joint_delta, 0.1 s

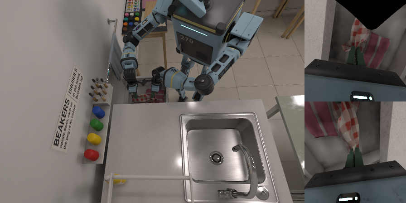R joints 63 37 -59 91 59 -76 -84, 535 -193 875, 23 21 -95, 75 58 31, 4. L joints 87 -1 -101 85 49 -75 40, 461 -96 877, 42 -6 -91, -75 -58 -31, 4. Torso joints 494. Base. Camera 864 366 1975, -29 -35 -89, -60 79 -11

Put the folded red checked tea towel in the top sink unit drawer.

R494504500508493508504501 L498499498501497500502500 B500500500
